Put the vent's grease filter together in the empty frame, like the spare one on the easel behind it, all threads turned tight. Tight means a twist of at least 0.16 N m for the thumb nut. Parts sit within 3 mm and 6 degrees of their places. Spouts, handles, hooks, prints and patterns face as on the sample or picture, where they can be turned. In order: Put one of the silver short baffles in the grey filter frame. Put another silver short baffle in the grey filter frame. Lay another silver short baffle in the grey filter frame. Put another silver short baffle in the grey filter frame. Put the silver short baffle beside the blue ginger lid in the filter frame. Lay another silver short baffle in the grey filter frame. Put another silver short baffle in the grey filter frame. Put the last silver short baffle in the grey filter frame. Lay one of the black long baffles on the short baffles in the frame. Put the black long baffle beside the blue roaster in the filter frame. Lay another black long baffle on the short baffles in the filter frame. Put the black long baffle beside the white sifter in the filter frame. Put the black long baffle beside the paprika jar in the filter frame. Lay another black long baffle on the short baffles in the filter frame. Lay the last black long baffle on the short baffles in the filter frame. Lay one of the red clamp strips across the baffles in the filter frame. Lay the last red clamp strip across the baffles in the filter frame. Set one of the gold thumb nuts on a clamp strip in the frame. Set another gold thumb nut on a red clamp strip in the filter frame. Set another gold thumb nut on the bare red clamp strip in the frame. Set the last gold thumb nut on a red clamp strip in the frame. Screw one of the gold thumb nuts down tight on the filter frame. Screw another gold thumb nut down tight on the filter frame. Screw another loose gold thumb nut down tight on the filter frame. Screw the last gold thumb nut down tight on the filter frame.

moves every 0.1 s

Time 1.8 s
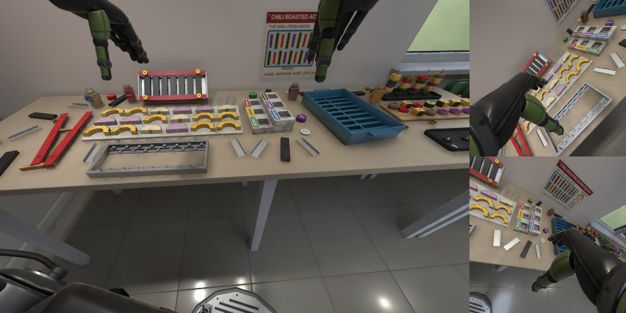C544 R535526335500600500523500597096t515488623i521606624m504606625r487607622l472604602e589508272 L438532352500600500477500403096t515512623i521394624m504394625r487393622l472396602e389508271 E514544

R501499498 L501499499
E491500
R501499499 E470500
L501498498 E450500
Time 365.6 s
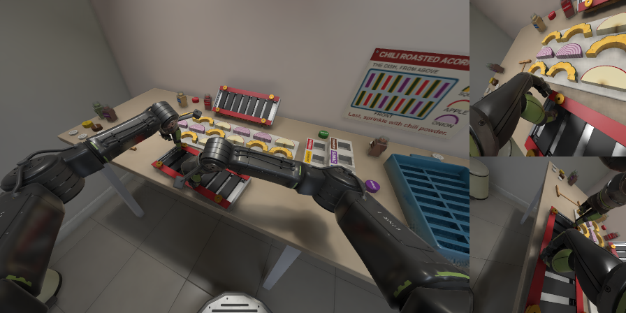C544 R465620339499600501424499565000t515547622i523547624m505548624r490543556l478542551e558587309 L439617387500600500540500408036t515479624i524428625m507428626r490460566l478461559e404572301 E500544

L537499502
L535500520
L514500527
L485499518m500502499
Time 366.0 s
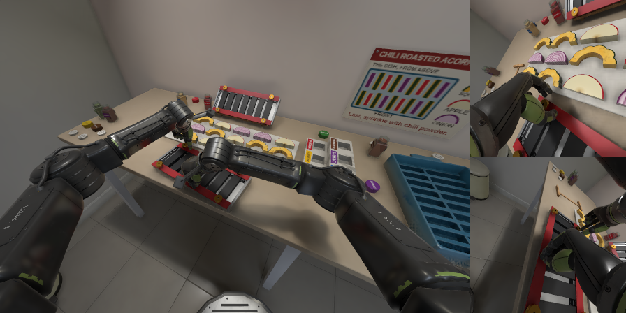C544 R464620338498600501424498565000t515547622i524547624m505548624r490543556l478542551e557587308 L448618392500600499540500408036t515479624i524428625m507427626r490460566l478461559e414572306 E500544

L465498498
L469499481e467500484
L485499472e471499485
L515499480
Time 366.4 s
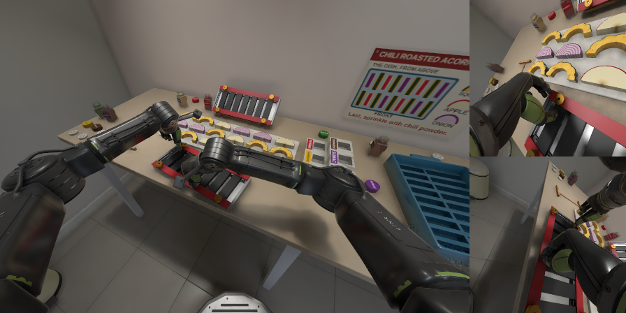C544 R465620339499600501424499565000t514547622i523547624m505548624r490543556l478542551e558587309 L439617387500600500540500408036t515479624i524428625m507428625r490460566l478461559e404572301 E500544

L537500501
L535500519
L514500527
L485499518500500500500
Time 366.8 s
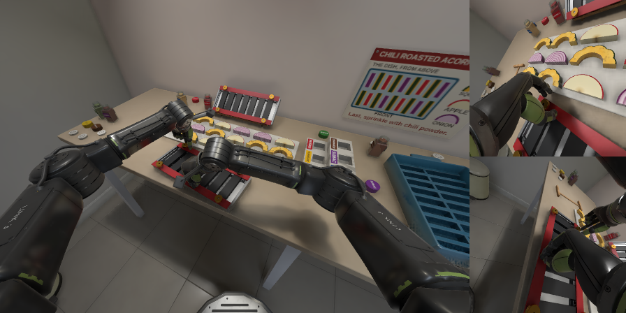C544 R464620338499600501424498565000t515547622i523547624m505548624r490543556l478542551e558587308 L448618393500600499540500408036t515479624i524428625m507427625r490460566l478461559e414572306 E500544

L465499498
L468499481e468501485
L485500472e471499485
L515500481
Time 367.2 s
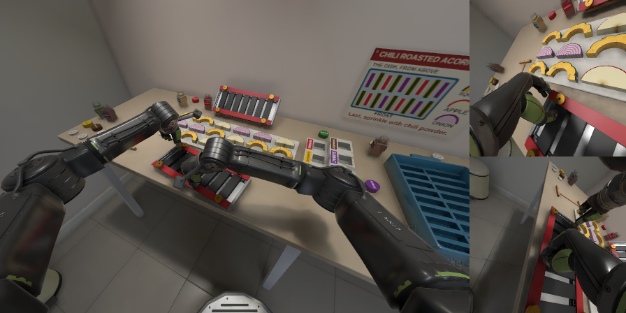C544 R465620339499600501424499565000t514547622i523547623m505548624r490543556l478542551e558587309 L439617387500600500540500408036t515479624i524428625m507428625r490460566l478461559e404572301 E500544

L537499502
L534499519
L513500526
L485500518
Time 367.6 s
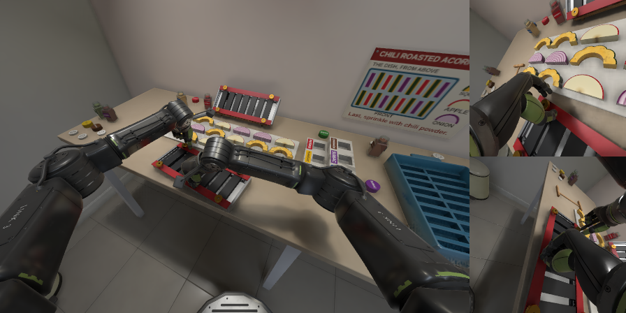C544 R464620338499600501424498565000t515547622i523547624m505548624r490543556l478542551e557587308 L448617392500600499540500408036t515479624i524428625m507427625r490460566l478461559e414572306 E500544

L465499498
L466499489
L479499493
L496499498
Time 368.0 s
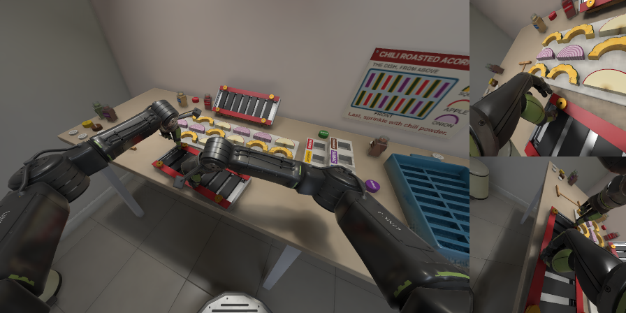C544 R465620339499600501424499565000t514547622i523546623m505548624r490543556l478542551e558587309 L437617391500600500540500408036t515479624i524428625m507428625r490460566l478461559e407572303 E500544

hold
hold
hold
hold
L499500500
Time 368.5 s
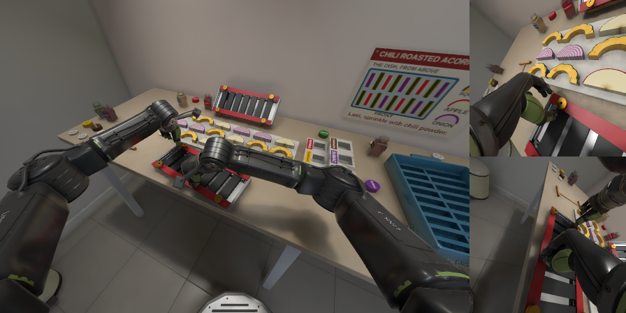C544 R465620339499600501424499565000t515547622i523547623m505548624r490543556l478542551e558587309 L437617391500600500540500408036t515479624i524428625m507428625r490460566l478461559e406572303 E500544

hold
L500500500
hold
L501499500
L502499497
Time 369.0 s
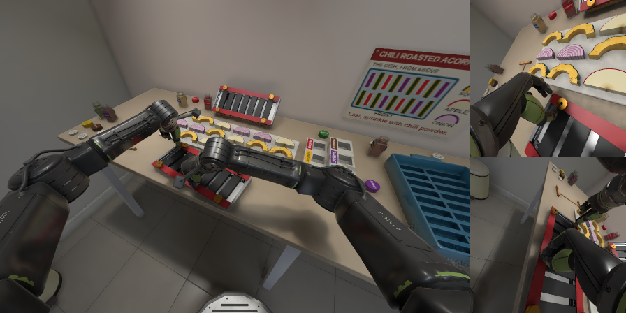C544 R465620339499600501424499565000t515547622i523547623m505548624r490543556l478542551e558587309 L437618391500600500540500408036t515479624i524428625m507428625r490460566l478461559e406572303 E500544

L506499486
L513500477e489501493
L528500490e509499505
L539500511e532497517
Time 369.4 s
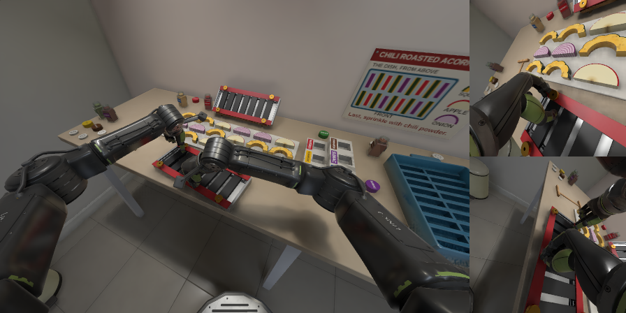C544 R465620339499600501424499565000t514547622i523546623m505547624r490543556l478542551e558587309 L445618387500600500541500409038t515479624i523424626m507427625r490460566l478461559e406573303 E500544

L526500524
L500500525
L473499510
L464499489
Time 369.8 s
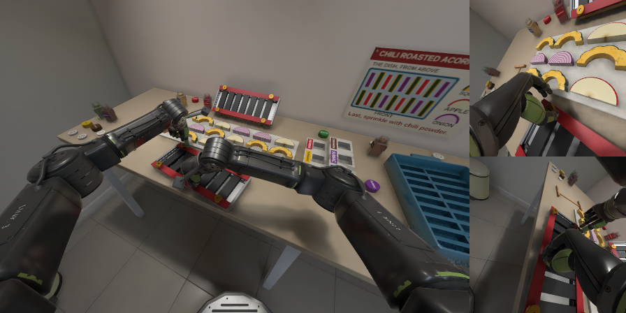C544 R464620338498600501424498564000t515548622i524547624m505548624r490543556l478542551e557587308 L443618393500600499540499408041t520484625i524428625m507428625r490460566l478461559e412572306 E500544

L475499475
L498499473t496494499
L528499490t500498500
L540500511
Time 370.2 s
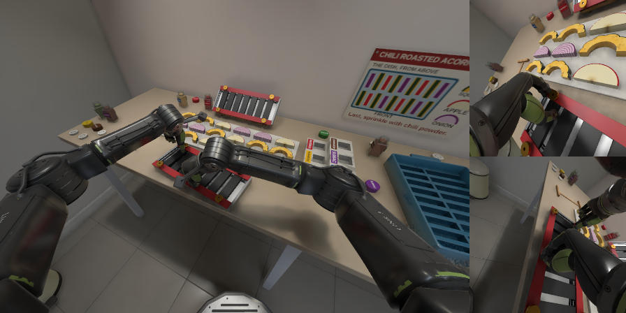C544 R465620339499600501424499565000t514547622i523546623m505548624r490543556l478542551e559587309 L445618387500600500541500409037t515478624i524424626m507427625r490460566l478461559e406573303 E500544

L526500524
L500500525t500501500
L473499510e492495497
L464498489
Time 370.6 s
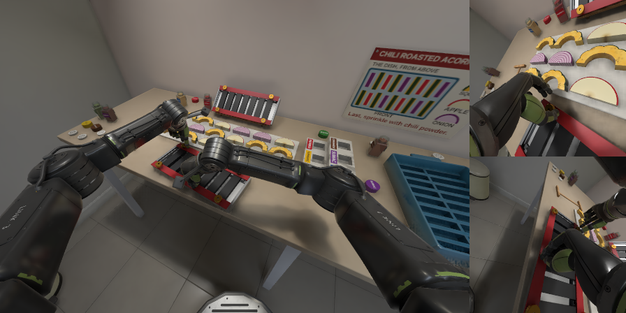C544 R464620338498600501423498564000t515548622i524547624m505548624r490543556l478542551e557587308 L442618393500600500540500408038t521481625i524428625m507428625r490460566l478461559e412572306 E500544

L476499475t496498500
L498500472t492497500
L525500490
L540500512t499499500
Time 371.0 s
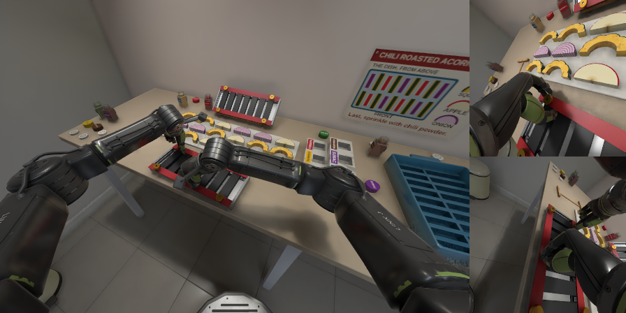C544 R465620339499600501424499564000t515548622i523546623m505547624r490543556l478542551e559587309 L445618387500600500540500409037t514478625i524427625m506425626r490460566l478461559e406573303 E500544

L526500524t501500500
L498499526
L479499512e497495500
L477500496
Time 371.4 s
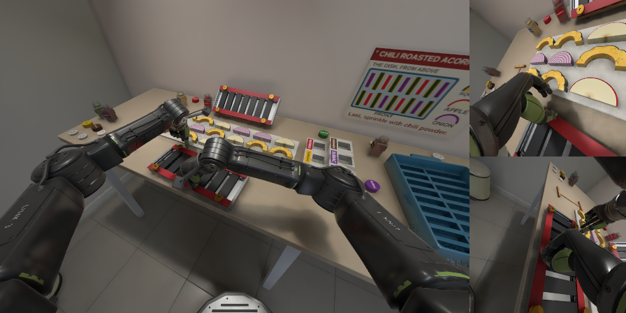C544 R464620338498600500423498564000t515548622i524546623m505547624r490543556l478542551e557587308 L443618394500600499540500408036t515478625i524428625m507428625r490460566l478461559e414572306 E500544

L488499487
L504498486
L507498492
hold
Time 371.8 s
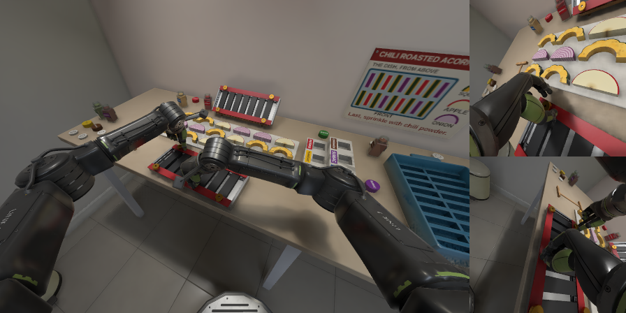C544 R464620338499600501423498564000t515548622i524546623m505548624r490543556l478542551e558587309 L443618390500600500540500408035t515478624i524428625m507428625r490460566l478461559e409572304 E500544

L501499500
Lt500496500i500504500m500504500
Lt500491498i500504499m500504499r500500499
Lt500497500i500503500m500503500r499500500
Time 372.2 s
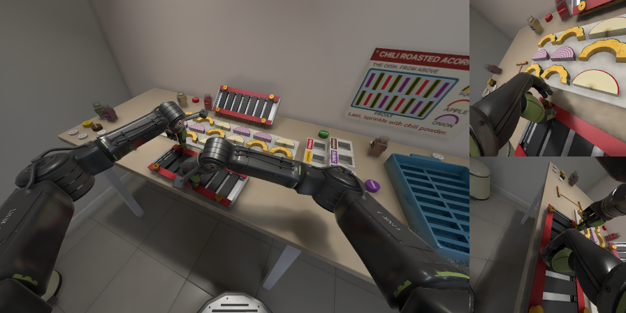C544 R464620338499600501423499564000t515548622i524546623m505547624r490543556l478542551e558587309 L443618390500600500540500408026t515473624i524431625m507431625r490460566l478461559e409572304 E500544

Lt500491498i499505499m500504499r500500499
L501500500t500499501i500503501m500503501r500500501
Lt500498501i500503501m500504501
Lt500499501i501503501m500504501
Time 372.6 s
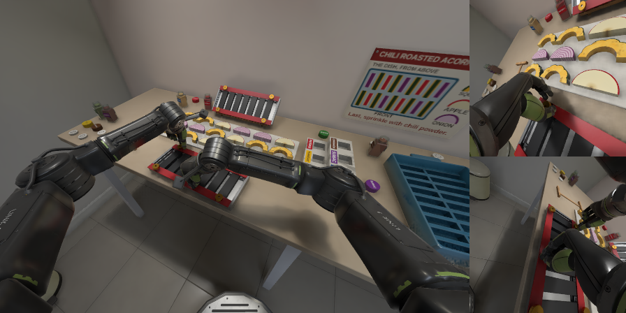C544 R464620338499600501423499564000t515548622i524546623m505547624r490543556l478542551e558587309 L443618390500600500540500408020t515470624i524435626m507435626r490460567l478461559e409572304 E500544

L501501499t500497500i500506500m500505500
Lt500495500i500507500m500506500r500500499
Li500507500m500503500
L501500500t499500500i500507499m500500499
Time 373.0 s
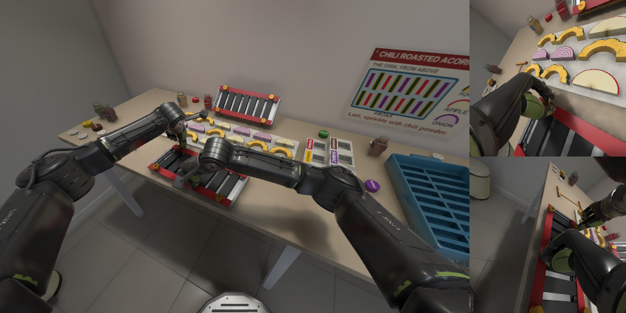C544 R464620338499600501423499564000t515548622i524546623m505547624r490543556l478542551e558587309 L443618390500600500540500408011t516467625i524443626m507439626r490460566l478461559e409573304 E500544

Li500507500
Lt500491498i499504499m499506498
Lt502478492i498508495m499512495r500499498l501500498
Lt504467485i496514491m499518492r500500497
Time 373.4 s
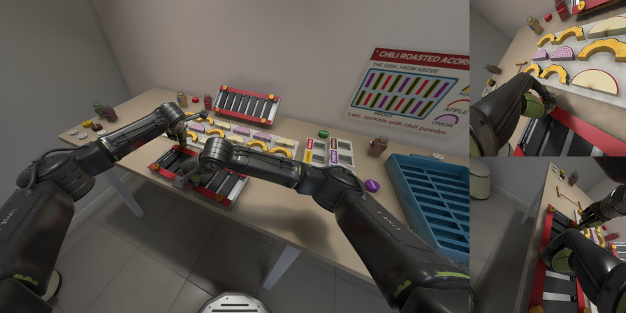C544 R464620338499600501423499564000t515548622i523546623m505547624r490543556l478542551e558587309 L443618390500600500540500408000t517459623i523451625m506440625r490459565l479460558e409573304 E500544

Lt502477490i498506497m499514494r500500498
Lt500499500i499505500m499503499r500500501l500500501
L500498497t499513504i500502501m500495501r500500502
L500498497t499515504i500499500m500493501
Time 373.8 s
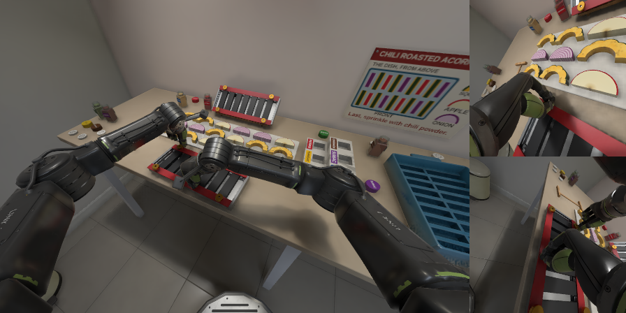C544 R464620338499600501423499564000t515548622i523546623m505547624r490543556l478542551e558587308 L444618390500600500540500408002t517461623i523448626m506439625r490460565l479460558e409573304 E500544

L500498498t499513502i500493501m500493500l500500501
L500498499t499521501i500479501m500485500
L500497500501500500500t499516500i501479500m500490500
L498497499t499507500m500496500
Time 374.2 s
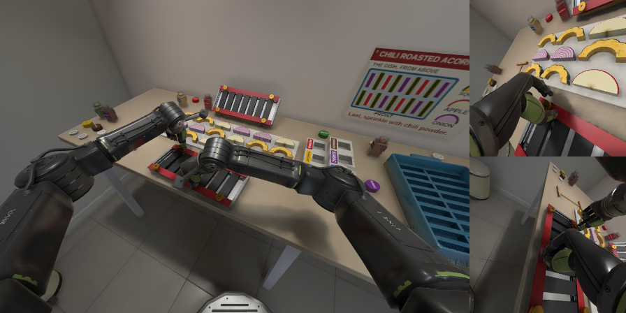C544 R464620338499600501423499564000t515548622i523546623m505547624r490543556l478542551e558587309 L443618390500600501540501408038t515481625i523430627m506426625r490460565l479460559e408572304 E500544

L496498496t500499500i501495498r500500501
L495499495m500502500
L495499495
L496500496
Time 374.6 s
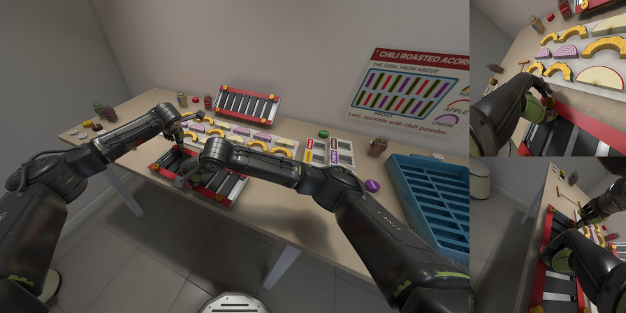C544 R465620338499600501424499564000t515548622i523546623m505547624r490543556l478542551e558587309 L441617388500600501540501408036t515479625i524428625m506428625r490460566l479460559e405573303 E500544

hold
L500500499
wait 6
L502499500
hold
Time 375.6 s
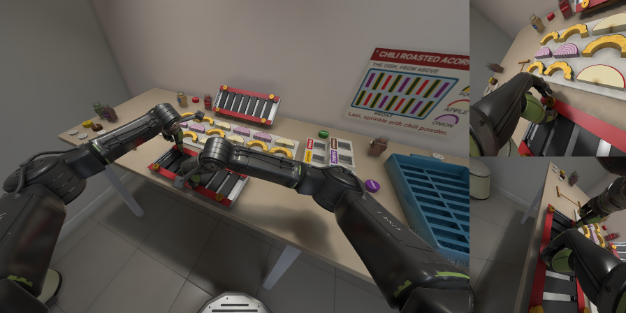C544 R464620338499600501424499564000t515548622i523546623m505547624r490543556l478542551e558587309 L440618388500600501540501408036t515479625i524428625m506428625r490460566l479460559e405573302 E500544

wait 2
L500500500t500495499i500502500m500502500
L500501500499500500500t501486497i499506499m500506498r500500498l500500499
Lt500495500i500505500m500505500r499500500l500500501
Lt499498500i500504500m500504500r500500501
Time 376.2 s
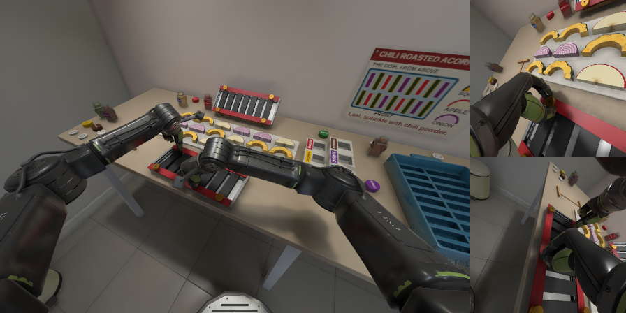C544 R464620338499600501424499564000t515548622i523546623m505547624r490543556l478542551e558587309 L440618388500600500540500408023t516471624i523432625m506433624r490460565l478461559e405573302 E500544

L500500500t499505501i500503501m500503501r500500501
L500501500i500504500m500504500
Li500505500m500505500
L501501499t500499500i500502500m500501500
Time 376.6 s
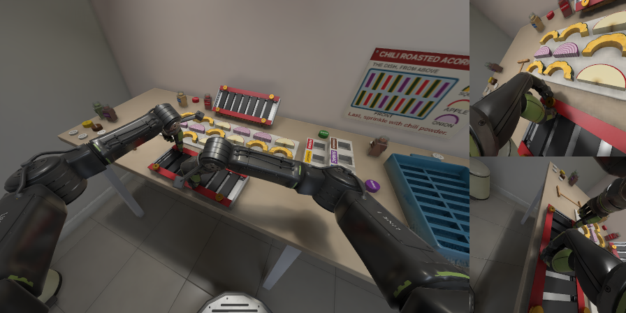C544 R464620338499600501423499564000t515548622i523546623m505547624r490543556l478542551e558587309 L440618388500600500540500408024t515475624i524436626m506436626r490460567l478461560e405573302 E500544

Lt502485496i499507498m500506497r500500498l501500498
Lt503472491i498513495m499512494r500500497
Lt504467486i498517493m499516492r500500497l501500497
Lt503469487r500500497
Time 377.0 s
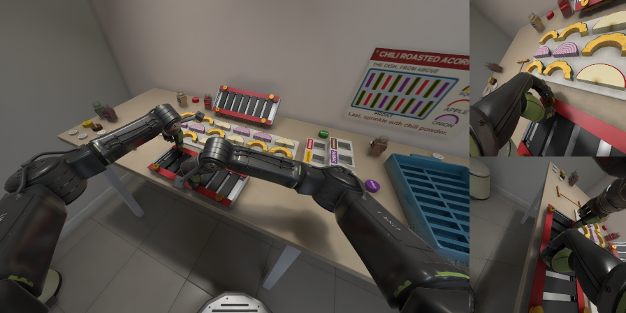C544 R464620338499600501423499564000t515548622i523546623m505547624r490543556l478542551e558587309 L440619388500600500540500408016t516469623i524439625m506437624r490460563l479460557e405573302 E500544

L500500499500501500500i497516494m499516493r500500497l500500498
L500499499500506500500r500500497l500500498
L499499498500512500500t502470487r500500497l500500498
L499500498500517500500
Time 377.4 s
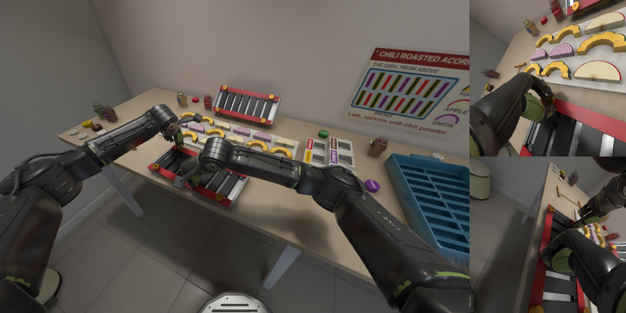C544 R464620338499600501423499564000t515548622i523546623m505547624r490543556l478542551e558587309 L440619387500600500528500404016t517469623i524437625m504438624r490460560l479460555e403573301 E500544

L499500499500519500500i497517493r500499497l501499498
L499500499500520500500
L499500499500521500500t500471487i497518493l500499498e491497495
L500499500500521500500
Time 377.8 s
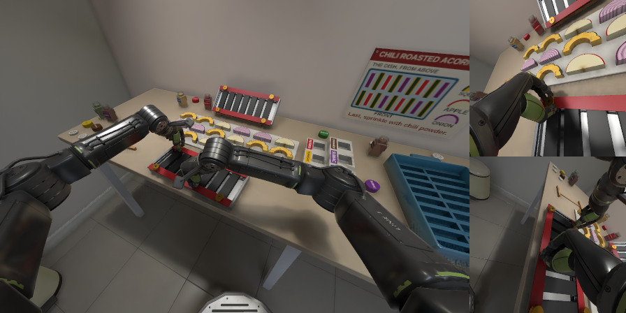C544 R464620338499600501423499564000t515548622i523546623m505547624r490543556l478542551e558587309 L440619387500600500498500400015t519468623i523437625m504439624r490459558l479459552e399573298 E500544

L500499500500520500500t497471488i498519493m501514494r499499499l500499498
L500500500500520499500
L500500500500521499500
L500499500500521500500t496471487m501513494r500499499
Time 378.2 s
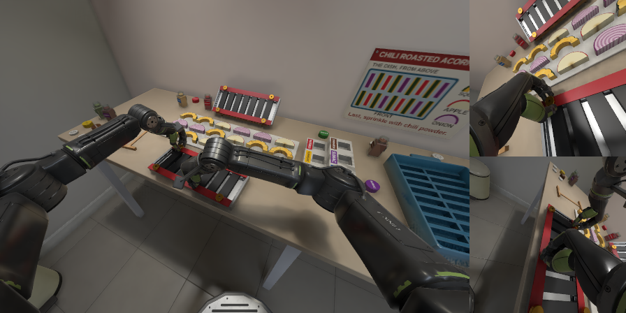C544 R465620338499600501424499564000t515548622i523546623m505547624r490543556l478542551e558587309 L440619388500600500468500405015t519468623i524437625m505439624r490459557l478458551e397573297 E500544

L500500500500521500500
L500500500500520500500t494471487r500498499
L500500499500519500500
L500500499500515500500
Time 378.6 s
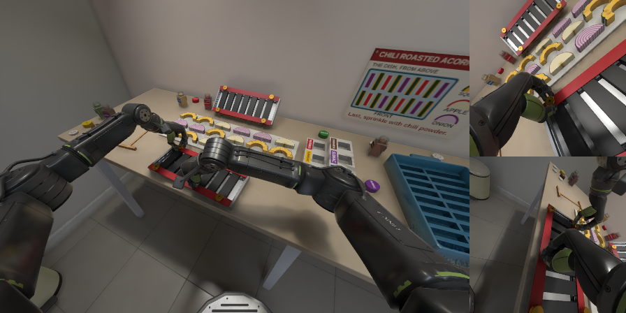C544 R464620338499600501423499564000t515548622i523546623m505547624r490543556l478542551e558587309 L440619388500600500442500418015t520468623i525437625m505439624r490457556l478458551e399574298 E500544

L501500499500511500500
L501500499500508501500t492471487
L501499500500499500500
hold
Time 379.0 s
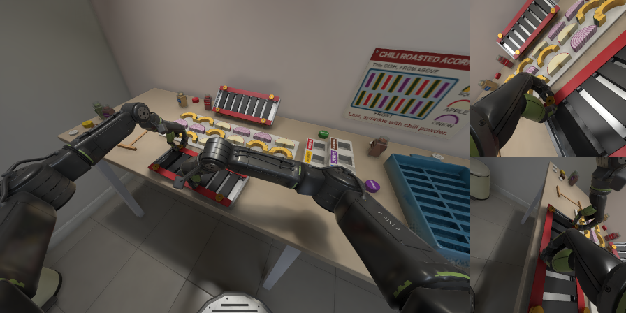C544 R465620338499600501424499564000t515548622i523546623m505547624r490543556l478542551e558587309 L440619388501600500439501420015t520468623i524437625m505440624r490457556l478458551e400574299 E500544

hold
Lt490471487m500512494
hold
Lt496478492i497514495m500509496
Lt497492498i499505499m500503499
L500498499t500501500i500499500m500499500
L500497499t500503500i501497500m500497500
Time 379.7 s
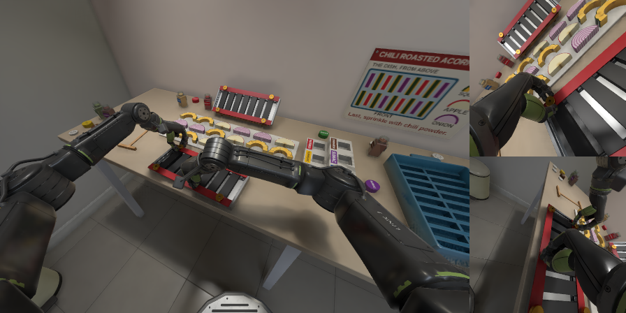C544 R465620338499600501424499564000t515548622i523546623m505547624r490543556l478542551e558587309 L440619388501600500439501420018t521470624i524435626m505439625r490457556l478458551e400574299 E500544

L501495499t499505500i500496500m500495500
L501486499500500500500t497509500i500493499m501490500r500502504l500502504
L499478495500498500500t496507501i499494500r500501503l500501503
L490478479500492500500i499497500r500502506l500502505
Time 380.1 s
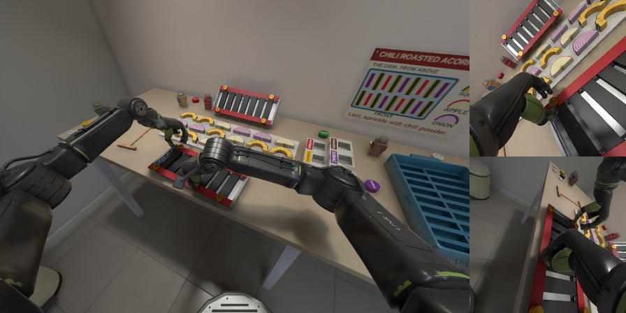C544 R465620338499600501424499564000t515548622i523546623m505547624r490543556l478542551e558587309 L439613387501600500440501420034t518478624i524428625m506429625r490458559l478460553e398572298 E500544

L481482460500486501500t498501500r500501504
L476490451500483501500r500500504l500500502
L477498452499483500500t499500500r500500502l501500502
L481504459499486500500r500500502e471494463
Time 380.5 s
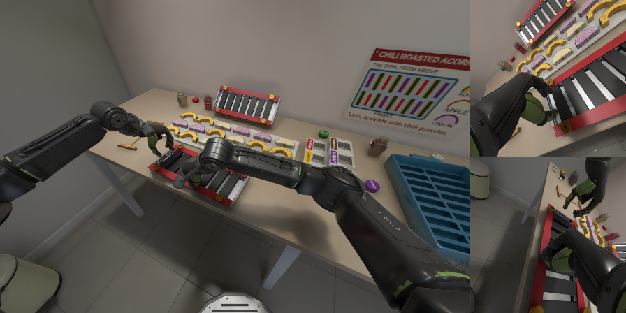C544 R465620339499600501424499564000t515548622i523546623m505547624r490543556l478542551e558587309 L430609368500600501461501408036t516479624i524428625m506427625r490459563l478460557e381570282 E500544

L486507469499489500500r500500502l500500502
L492509482499493500500m500500501r500500502l500500502
L497510491r500501501
L500507497r500501501
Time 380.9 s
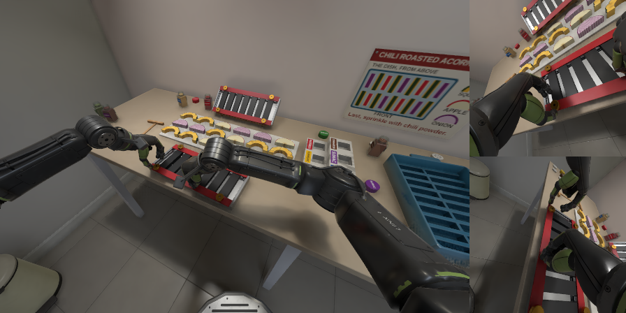C544 R465620339499600501424499564000t515548622i523546623m505547624r490543556l478542551e558587309 L425613359500600500471500404036t515479624i524428625m506427626r490459566l478461559e375569273 E500544

L501503500
hold
hold
hold
L500501499500499500500
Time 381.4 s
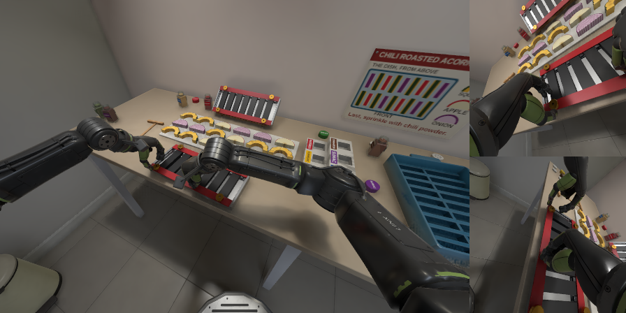C544 R465620339499600501424499564000t515548622i523546623m505547624r490543556l478542551e558587309 L425614359500600500471500404036t515479624i524428625m506427626r490460566l478461559e375570273 E500544

L499503498
L500506498
L499507498
L488506496
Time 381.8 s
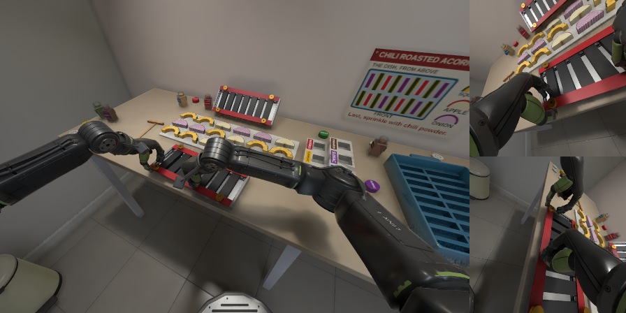C544 R465620339499600501424499564000t515548622i523546623m505547624r490543556l478542551e558587309 L425616358500600500472500404036t515479624i524428625m506427626r490460566l478461559e375570272 E500544

L481503493
L505501489
L533500488
L534501503i500507499
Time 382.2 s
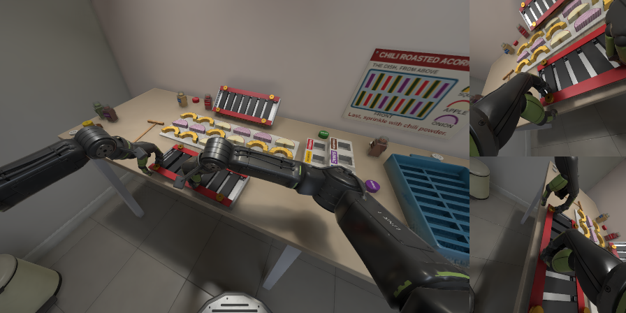C544 R465620339499600501424499564000t515548622i523546623m505547624r490543556l478542551e559587309 L426617355500600501472501404039t515479624i524426626m505423627r490460566l478461559e374571270 E500544

L517501520
L487499524i500501500
L468499515i500499500
L468499495
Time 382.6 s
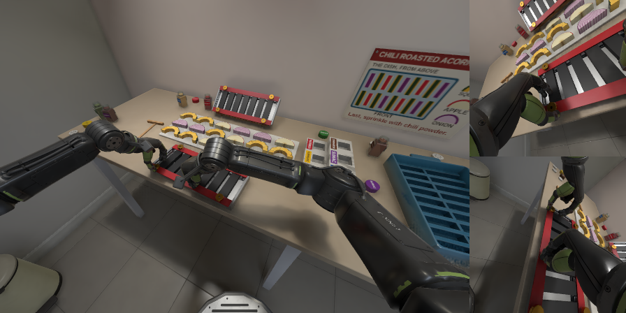C544 R464620339499600501424498564000t515548622i523546623m505547624r490543556l478542551e558587309 L423618362500600499472499404041t519484625i523429625m506427626r490460566l478461559e376572275 E500544

L483499479t495494499
L515499475t499498500e493495488
L538499484e503499506
L536500504
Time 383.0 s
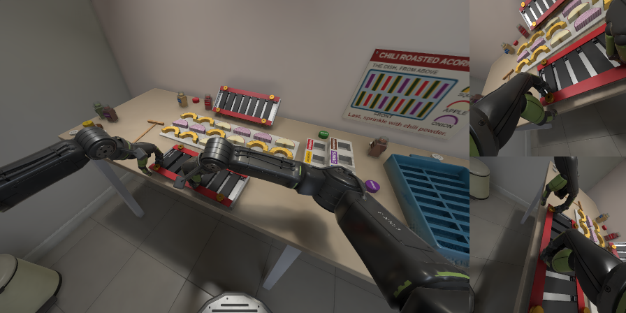C544 R465620339499600501424499564000t515548622i523546623m505547624r490543556l478542551e559587309 L426618355500600501472501404039t515478624i523425625m505423627r490460566l478461559e374570270 E500544

L517500521i500503500m501505499
L487499524
L467500514
L467499495
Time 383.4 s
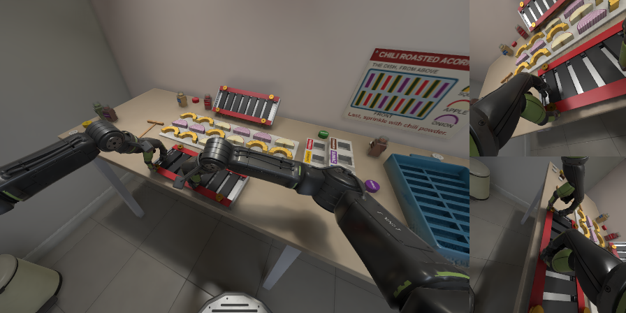C544 R464620339499600501424498564000t515548622i523546623m505547624r490543556l478542551e558587309 L423618362500600499472499404040t519484625i523428625m506428626r490460566l478461559e376571275 E500544

L483499479t494494499
L515499476t499499500
L538499485500500500500
L537501503
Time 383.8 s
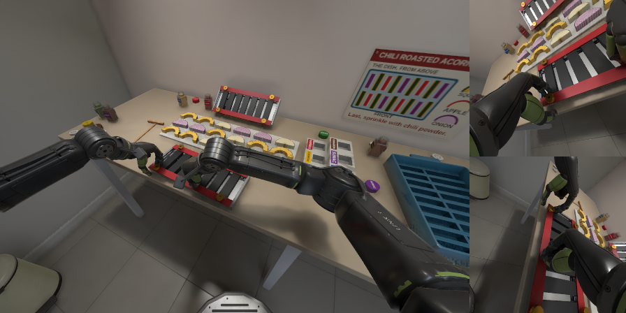C544 R465620339499600501424499564000t515548622i523546623m505547624r490543556l478542551e559587309 L426617355500600501472501404039t514479625i523426626m506424626r490460566l478461559e374571270 E500544

L517501520
L487499524
L467499514
L467499495
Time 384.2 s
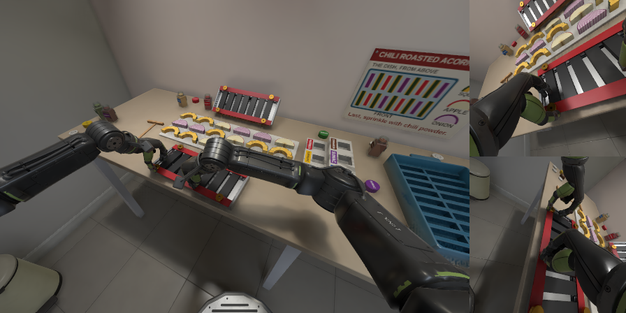C544 R464620339499600501424498564000t515548622i523546623m505547624r490543556l478542551e558587309 L423618362500600499472499404041t519484625i523428625m506428626r490460566l478461559e376572274 E500544

L483499479t495494499e485490476
L515499475t499498500
L538498485
L537500504t501500500
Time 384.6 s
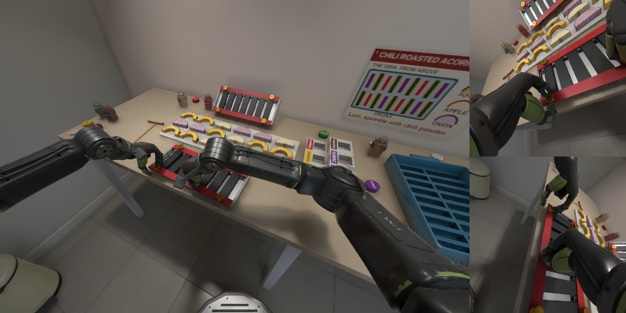C544 R465620338499600501424499564000t515548622i523546623m505547624r490543556l478542551e559587309 L427617355500600501472501404039t514478625i523426626m506423626r490460566l478461559e374570270 E500544

L517501521
L487499524
L467499514
L466499495
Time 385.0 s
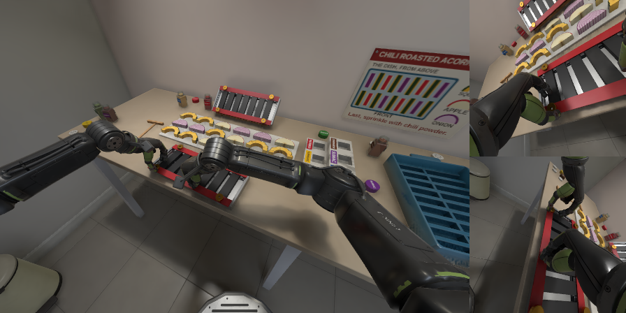C544 R464620339499600501424498564000t515548622i523546623m505547624r490543556l478542551e558587309 L424618362500600499472499404041t521484625i523428625m506428626r490460566l478461559e376571275 E500544

L481499479t493494499
L515500476
L539499485t500499500
L537500503t501500500
